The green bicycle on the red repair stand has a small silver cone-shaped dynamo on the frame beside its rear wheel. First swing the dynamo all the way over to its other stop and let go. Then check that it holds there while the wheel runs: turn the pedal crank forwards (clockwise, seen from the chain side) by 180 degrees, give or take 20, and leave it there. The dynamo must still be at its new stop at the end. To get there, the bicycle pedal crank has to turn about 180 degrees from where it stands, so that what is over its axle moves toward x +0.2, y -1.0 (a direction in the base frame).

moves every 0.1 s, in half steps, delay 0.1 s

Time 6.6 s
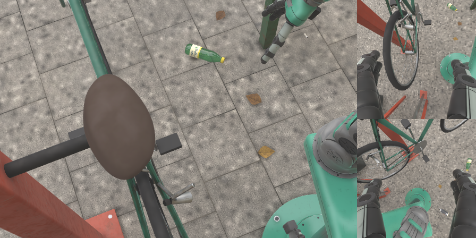C567 R539753413448585489514521597126t500425646i512574647m488574647e626699383 L532767291457581540588529537126t500575645i512426647m488426647e623704248

hold
R492506485502496501500t500506500i500494500m500494500
R480514463504490502500t500512500i500489500m500489500
R467524441504484502500i500489500m500489500
R456532422504480504500t500510499i500489499m500489499
R451536415506478505500t500507500i500489500m500489500
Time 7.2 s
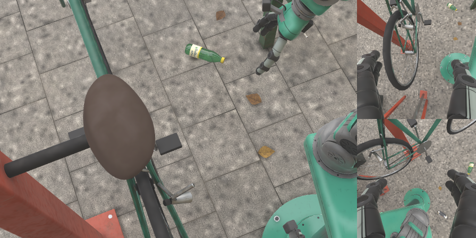C567 R532758401448584486504518598106t500437646i512561647m488561647e623700380 L532767291457581539588529537126t500575645i512426647m488426647e623704248

R450536412506476505500t500506500i500489500m500489500
R447536413506476505500t500505500i500488500m500488500
R445534412506476505500t500506500i500489500m500489500
R445534414505476507500t500507500i500489500m500489500
R445536412504476506500t500508500i500489500m500489500
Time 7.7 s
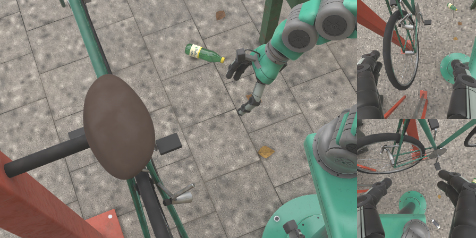C567 R519767379448584481483512598083t500445646i512546647m488546647e617701377 L532767291457581539588529537126t500575645i512426647m488426647e623704248

R445534412504476506500t500509500i500495500m500495500
R445534412506476505500t500509500i500495500m500495500
R445534412506476505500t500509500
R446536411505476507500t500497500i500499500m500499500
R446534411505478507500t500506499i500492499m500492499
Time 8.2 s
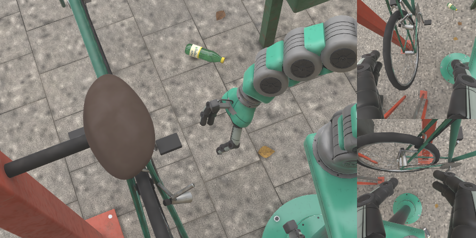C567 R502778353450583474459505591063t500458646i512538647m488538647e598702373 L532767291457581539588529537126t500575645i512426647m488426647e623704248

R451536411505478507500t500503500i500499500m500499500
R457536416504482506500
R468532426503488504500t500503500i500500499m500500499
R478526442i500502500m500502500
R488520456499498502500
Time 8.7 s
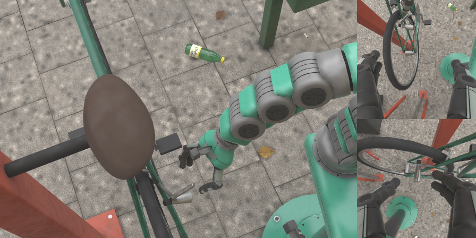C567 R492787332452583471447500585056t500461646i512535646m488535646e583705364 L532767291457581539588529537126t500575645i512426647m488426647e623704248

R496512473
R499504488
hold
hold
R498500499
R494506490
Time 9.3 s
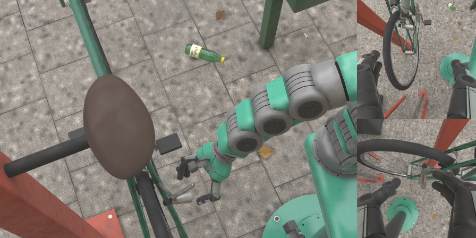C567 R492789328452582470447500585057t500462645i512537647m488537647e582705362 L532767291457581540588529537126t500575645i512426647m488426647e623704248

R489512481
R487520476
R490524475
R501528480
R511532487
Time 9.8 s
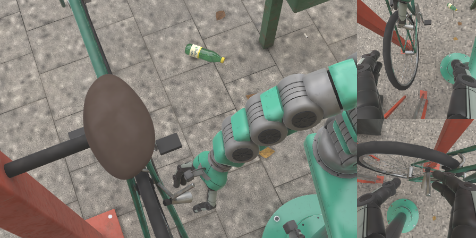C567 R490793323451582470447500585057t500462645i512537647m488537647e578708358 L532767291457581540588529537126t500575645i512426647m488426647e623704248

R517532497
R521532506
R521534508
R519538507
R513534506
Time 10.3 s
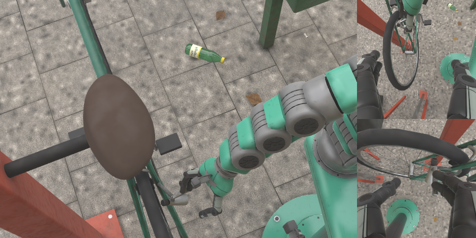C567 R494802323451582470447500585057t500462645i512537647m488536646e579710359 L532767291457581540588529537126t500575645i512426647m488426647e623704248

R509532504
R505522503
R502514501
R498508499
hold
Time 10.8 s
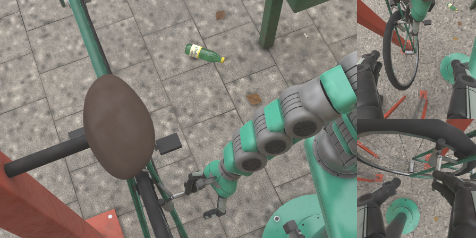C567 R496808324452582470447500585057t500462645i512537647m488536646e577712360 L532767291457581540588529537126t500575645i512426647m488426647e623704248

hold
R500482518m500502501
R500462540
R491464567
R481480591
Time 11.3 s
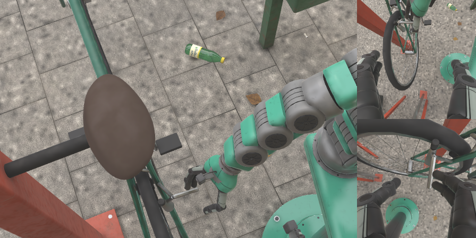C567 R496803329451582470447500585058t500462645i512537647m488537647e580710366 L532767291457581540588529537126t500575645i512426647m488426647e623704248

R471496602
R467512602
R466526599503498504500
R467532597504494509500
R468538596508488515500
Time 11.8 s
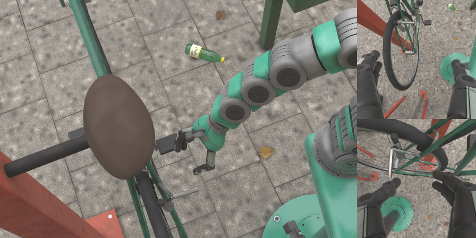C567 R488805357450581469446499584058t500462645i512537647m488537647e572713390 L532767291457581540588529537126t500575645i512426647m488426647e623704247

R469544594511484519500
R470550592512482521500
R469552589513482522500
R470558586512482521500
R470560586512482521500
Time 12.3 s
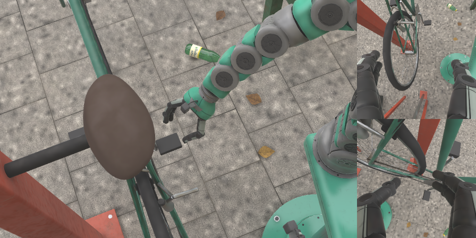C567 R480816380442575467436483574058t500462645i512537647m488537647e568725414 L532767291457581540588529537126t500575645i512426647m488426647e623704247

R474564583512482521500
R478568580512482521500
R479572577512484521500
R480574575512484521500
R482580572512482521500
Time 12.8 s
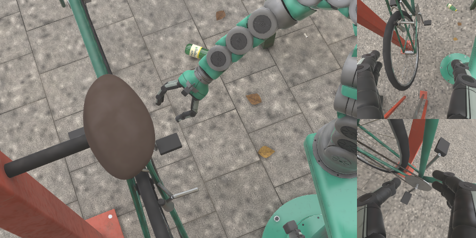C567 R472836404433564463429460558058t500462645i512537647m488537647e569758447 L532767291457581540588529537126t500575645i512426647m488426647e623704247

R486582569513482520500e513618563
R491574554510486516500e504586542
R496564540509488513500e489554530
R495558538509488513500e485540526
R497566537508488515500e480546526
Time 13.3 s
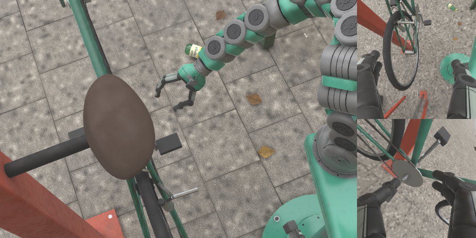C567 R469856420429556458430444544058t500462645i512537647m488537647e569782460 L532767291457581540588529537126t500575645i512426647m488426647e623704248

R497574537510486516500e478554527
R501584538511484519500e473564527
R503592535512482521500e470570525
R506602532512484521500e462576521
R511604523511482519500e459580515
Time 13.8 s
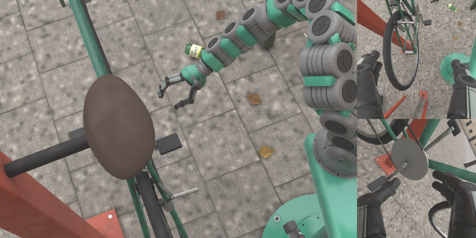C567 R470879429426547451436429529058t500462645i512537647m488537647e561800467 L532767291457581540588529537126t500575645i512426647m488426647e623704248

R513598518511482519500e458578508
R513592509511484519500e458576504
R515588505510486516500e456572503
R517586497510486516500e453574504
R517588493509486518500e452580507
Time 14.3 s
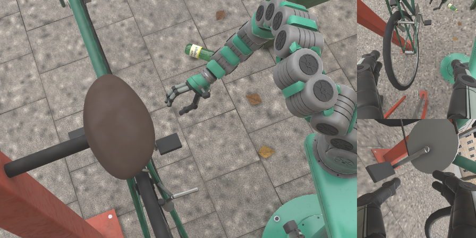C567 R473902433427540445445418514058t500462645i512537647m488537647e551817468 L532767291457581540588529537126t500575645i512426647m488426647e623704248

R517590488509484518500e452586507
R517592484511484519500e454592506
R515590479509486518500e462594501
R511582474506488514500e466588487
R505572476506492510500e471574477
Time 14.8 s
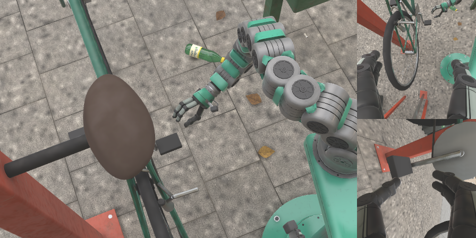C567 R478929428430531436460408499058t500462645i512537647m488537647e537847469 L532767291457581540588529537126t500575645i512426647m488426647e623704248

R499552479504496504500
R496534487
R496516494
R499506497
hold
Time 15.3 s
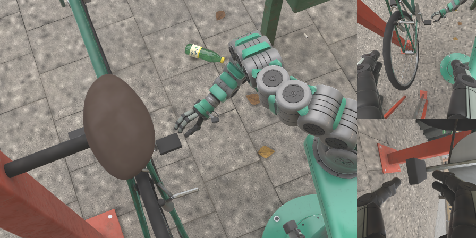C567 R477939424431530435464407495058t500462645i512537647m488537647e533855465 L532767291457581540588529537126t500575645i512426647m488426647e623704248

hold
R491504491t500504500i500496500m500496500
R480510481t500505500i500495500m500495500
R473514473t500505500i500495500m500495500
R471514472t500505500i500495500m500495500
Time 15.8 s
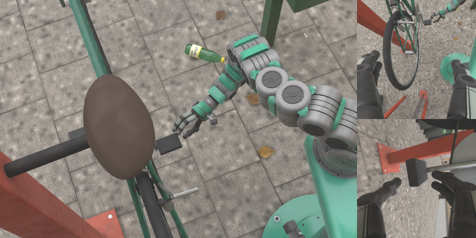C567 R474940421431531435463407495051t500465646i512534647m488534647e529857462 L532767291457581540588529537126t500575645i512426647m488426647e623704248

R474512476t500505500i500495500m500494500
R477508479t500505500i500495500m500494500
R483506485t500505500i500495500m500494500
R489504490t500505500i500495500m500494500
Rt500505500i500495500m500494500
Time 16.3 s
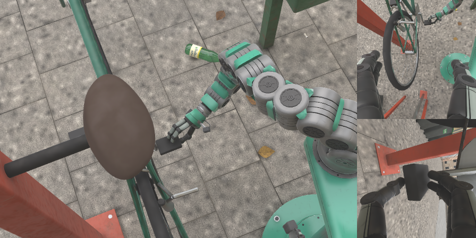C567 R469943415431531435463407495037t500472646i512527647m488527647e524859457 L532767291457581540588529537126t500575645i512426647m488426647e623704248

R498500499t500505500i500495500m500494500
Rt500505500i500495500m500499500
Rt500505500i500495500
Rt500505500i500495500m500500499
Rt500505500i500495500
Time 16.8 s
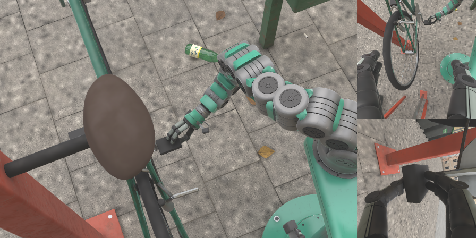C567 R468943415431531435464407495026t500479646i512520647m488524647e524859457 L532767291457581540588529537126t500575645i512426647m488426647e623704248

Rt500499500i500498500
Rt500508497i500494498m500492498
R500500496498500499500t500516493i500488495m500485496
R505500485492504498500t500522490i500483493m500481494
R513500470485510495500
R521496450476512490500i500485495
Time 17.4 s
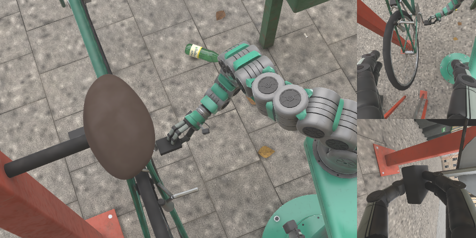C567 R469943413428528436462407502021t500482645i512517646m488523646e525861456 L532767291457581540588529537126t500575645i512426647m488426647e623704248

R527490437470514485500
R530484432466514483500
R527478437466514483500
R523474445466514483500
R520472452467512481500
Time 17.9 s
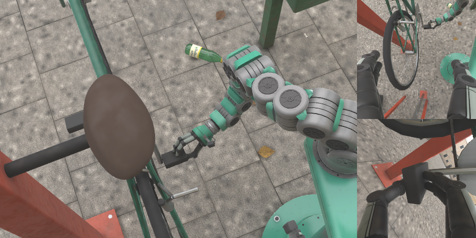C567 R476938397423520439452419534020t500481645i512517646m488521646e529862452 L532767291457581540588529537126t500575645i512426647m488426647e623704248

R516470454468510479500t500521491i500485494m500486495
R518464455470510480500
R517460457468510479500
R516456459467508481500
R514448462467506481500e514482512
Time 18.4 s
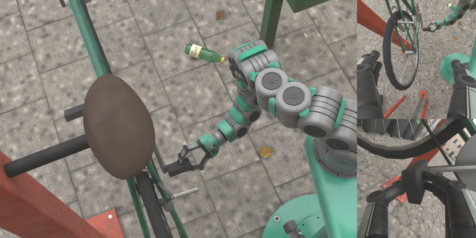C567 R480929385421516441444443560020t500481645i512517645m488520646e535859452 L532767291457581540588529537126t500575645i512426647m488426647e623704248

R512446468468506479500e513478513
R510444471468504479500
R508444475467504481500
R507446481467504481500
R504444484466504479500
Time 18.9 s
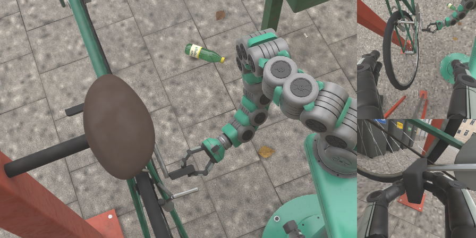C567 R483915378420512441440471575019t500481645i512517645m488519646e539855454 L532767291457581540588529537126t500575645i512426647m488426647e623704248

R501442489467502481500
R502440492467502481500
R499440497467502481500e503466513
R497442501467502481500
R496444504467502481500
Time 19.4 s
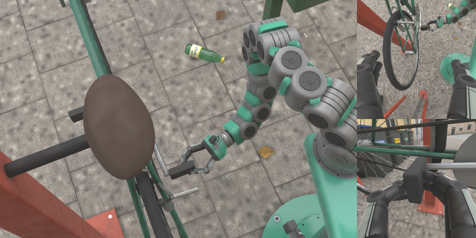C567 R484899376420508440441507580019t500481645i512517645m488519646e543846458 L532767291457581540588529537126t500575645i512426647m488426647e623704248

R494444508466502483500
R494444513466502483500
R492444516466500483500
R489446521466500483500
R488448523466500483500e491454509
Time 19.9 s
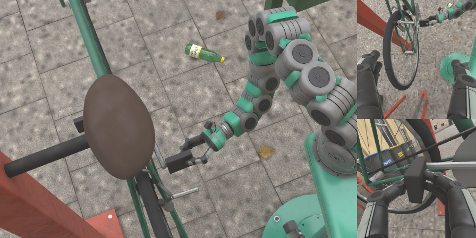C567 R483882380420501440447545572019t500482645i512518645m488519646e546833462 L532767291457581540588529537126t500575645i512426647m488426647e623704248

R487452527466500483500e491454509
R485454530466500483500e496456509
R483454534466502483500e497458510
R481456538466502483500
R482460540466500483500
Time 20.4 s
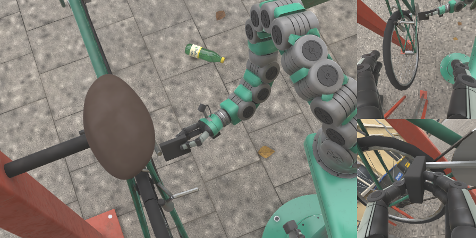C567 R479870388419495442458574553019t500483645i512518645m488519646e546822464 L532767291457581540588529537126t500575645i512426647m488426647e623704248

R481464542466500483500
R479468546466500483500
R479470547466500483500
R478474549465500485500
R477478551463500484500
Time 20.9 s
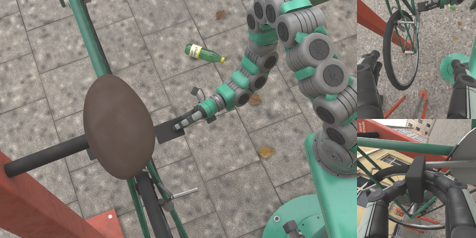C567 R474861400417490445471592526019t500483644i512519645m488520646e546814468 L532767291457581540588529537126t500575645i512426647m488426647e623704248

R477484551464500482500
R477488551466500483500
R479492547470500487500
R481494542474500489500
R485498530480500490500
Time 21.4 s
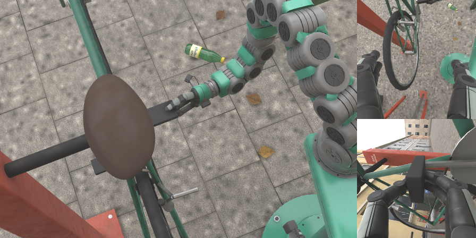C567 R469858413416486448485599497019t500484644i512519645m488520646e546811471 L532767291457581540588529537126t500575645i512426647m488426647e623704248

R490500520486498493500i500482494
hold
R497500501
R498500499
hold
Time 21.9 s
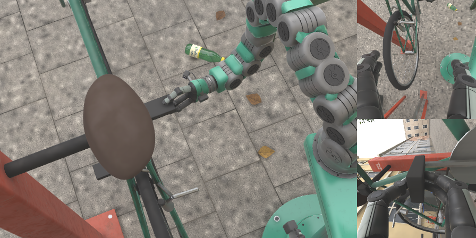C567 R468858416415485449489599490019t500484644i512519645m488520646e546811471 L532767291457581540588529537126t500575645i512426647m488426647e623704248

R498504499t500514494i500486496m500489496
R502504501t500505498i500495499m500496499
R504504504t500499500i500501500m500501500
R510502507i500502500m500502500e502500505
R519502512t500499500i500502500m500503500e511500510
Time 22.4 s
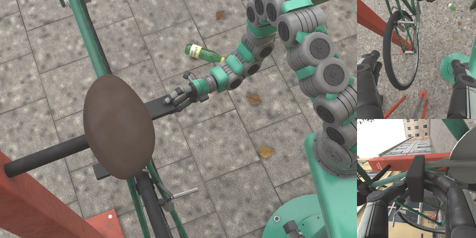C567 R469858416416485449488599490022t500481645i512520646m488521647e546812472 L532767291457581540588529537126t500575645i512426647m488426647e623704248

R533498523t500499500i500502500m500503500e530496520
R545488536t500493500i500506500m500506500e547486526
R550470552502500496500t500486500i500512500m500511500e562458529
R549454563506500492500t500482500i500518500m500515500
R540446563511500483500t500483500m500514500e579396513
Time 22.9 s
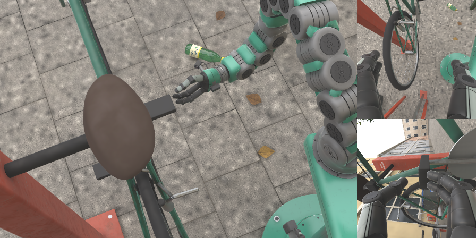C567 R479854426415487449490599491039t500472645i512529646m488529647e556807477 L532767291457581540588529537126t500575645i512426647m488426647e623704248

R530444557515500474500i500509500m500509500e565376495
R516446548514500476500i500503500
R509456536512500481500
R505474521508500488500
hold
